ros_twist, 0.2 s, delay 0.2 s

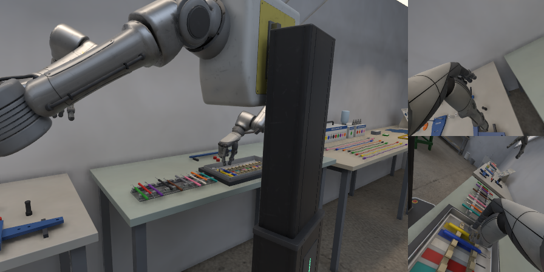R 306 -294 920, 3 7 -100, 28 96 8, 5, tips 16 36 134, 17 67 136, 7 48 74, -11 44 67. L 500 336 1175, 0 0 -100, -100 0 0, 104, tips 9 10 133, 25 -112 135, 6 -113 135, -11 -113 131. Base. Camera -341 658 1261, 63 -75 -18, -77 -64 2

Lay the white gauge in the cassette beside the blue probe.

right_twist: {linear: {x: 0.060, y: 0.218, z: 0.001}, angular: {x: 0.03, y: 0.00, z: 0.04}}
right_gripper: {position: 0.005}
right_thumb: {thumb_x: 0.000, thumb_y: 0.000, thumb_z: 0.000}
right_index: {index_x: 0.000, index_y: 0.000, index_z: 0.000}
right_middle: {middle_x: 0.000, middle_y: 0.000, middle_z: 0.006}
right_ring: {ring_x: 0.000, ring_y: 0.000, ring_z: 0.000}
left_twist: {linear: {x: 0.003, y: 0.001, z: -0.002}, angular: {x: 0.00, y: 0.00, z: 0.00}}
left_gripper: {position: 0.104}
left_thumb: {thumb_x: 0.000, thumb_y: 0.000, thumb_z: 0.000}
left_index: {index_x: 0.000, index_y: 0.000, index_z: 0.000}
left_middle: {middle_x: 0.000, middle_y: 0.000, middle_z: 0.000}
left_ring: {ring_x: 0.000, ring_y: 0.000, ring_z: 0.000}
cmd_vel: {linear: {x: 0.000, y: 0.000}, angular: {z: 0.00}}
